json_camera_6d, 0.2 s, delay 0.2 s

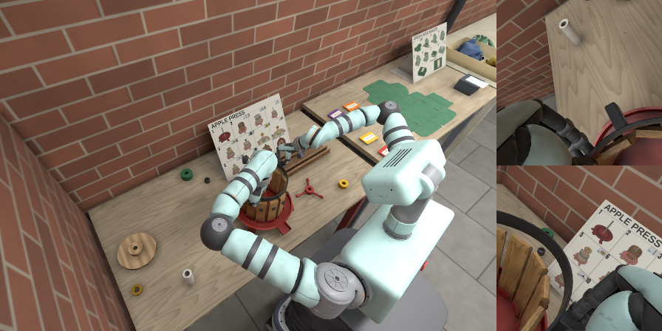R 133 -11 1162, -19 78 59, -76 -50 42, 7, tips 13 23 105, 19 42 105, 3 43 105. L 34 123 1041, 18 29 94, 37 -91 21, 0, tips 12 -32 104, 18 -45 105, 4 -44 104. Base. Camera 1092, 3 -65 -76
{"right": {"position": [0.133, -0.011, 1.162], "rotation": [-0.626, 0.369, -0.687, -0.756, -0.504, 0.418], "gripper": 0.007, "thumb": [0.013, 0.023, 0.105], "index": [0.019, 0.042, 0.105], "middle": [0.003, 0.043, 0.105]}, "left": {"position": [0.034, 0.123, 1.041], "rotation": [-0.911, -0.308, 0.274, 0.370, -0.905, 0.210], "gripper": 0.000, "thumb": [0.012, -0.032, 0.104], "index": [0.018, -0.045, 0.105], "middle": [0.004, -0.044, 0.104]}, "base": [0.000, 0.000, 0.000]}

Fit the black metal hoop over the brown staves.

{"right": {"position": [0.132, -0.011, 1.161], "rotation": [-0.625, 0.369, -0.688, -0.757, -0.503, 0.417], "gripper": 0.000, "thumb": [0.014, 0.039, 0.101], "index": [0.017, 0.034, 0.102], "middle": [0.004, 0.041, 0.104]}, "left": {"position": [0.034, 0.123, 1.041], "rotation": [-0.910, -0.311, 0.273, 0.370, -0.907, 0.203], "gripper": 0.012, "thumb": [0.012, -0.025, 0.103], "index": [0.018, -0.052, 0.104], "middle": [0.004, -0.052, 0.104]}, "base": [0.000, 0.000, 0.000]}
